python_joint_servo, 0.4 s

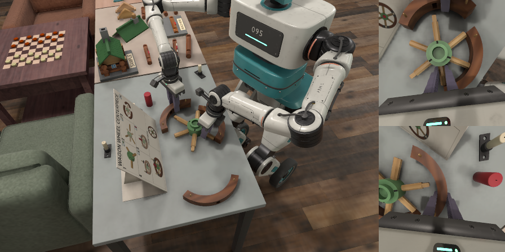R joints 91 50 -109 117 -98 73 71, 389 -210 22, 0 0 -100, -6 -100 0, 27. L joints 83 23 -102 109 -104 65 12, 384 -4 18, 5 -23 -97, -97 -23 0, 19. Torso joints 222. Base. Camera 852 521 910, -38 -52 -77, -77 64 -5
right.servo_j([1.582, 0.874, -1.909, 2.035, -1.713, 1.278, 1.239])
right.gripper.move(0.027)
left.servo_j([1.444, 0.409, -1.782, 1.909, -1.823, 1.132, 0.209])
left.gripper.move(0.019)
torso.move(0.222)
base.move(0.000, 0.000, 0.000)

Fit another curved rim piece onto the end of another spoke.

right.servo_j([1.564, 0.835, -1.897, 2.017, -1.717, 1.266, 1.287])
right.gripper.move(0.000)
left.servo_j([1.442, 0.413, -1.782, 1.912, -1.825, 1.129, 0.209])
left.gripper.move(0.000)
